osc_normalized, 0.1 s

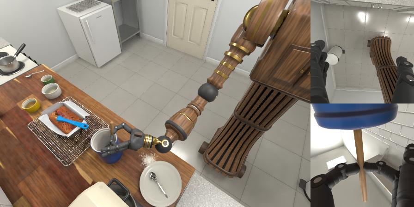R 736 -526 228, 49 -84 21, 86 51 0, 4, tips 0 -13 128, 23 85 143, 0 9 130, -23 79 145. L 436 370 398, 0 0 -100, 0 -100 0, 126, tips 0 76 145, 23 -74 147, 0 -74 147, -23 -74 147. Camera 875 -170 835, -50 -39 -78, -60 80 -2

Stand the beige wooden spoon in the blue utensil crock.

[-0.001, -0.003, -0.032, 0.000, 0.000, 0.000, 1.00, 0.000, 0.000, 0.000, 0.000, 0.000, 0.000, 0.000, 0.000, 0.000, 0.000, 0.000, 0.000, 0.000, 0.000, 0.000, 0.000, 0.000, 0.000, -1.00, 0.000, 0.000, 0.000, 0.000, 0.000, 0.000, 0.000, 0.000, 0.000, 0.000, 0.000, 0.000]
